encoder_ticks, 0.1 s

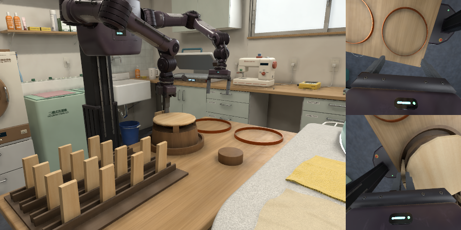R joints 84 11 -112 99 -66 -4 -65, 354 11 135, -10 3 -99, 87 -48 -10, 11. L joints 101 68 -126 96 -57 11 -150, 450 357 171, 1 -21 -98, -100 -4 0, 100. Torso joints 865. Base. Camera 1020 -853 401, -57 78 -26, 81 58 -3
3002,2176,777,3172,1291,2006,1310,11,3194,2825,617,3143,1394,2179,342,100,865,0,0,2048

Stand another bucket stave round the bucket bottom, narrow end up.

3003,2176,777,3171,1290,2008,1309,27,3194,2825,617,3144,1394,2179,342,100,865,0,0,2048
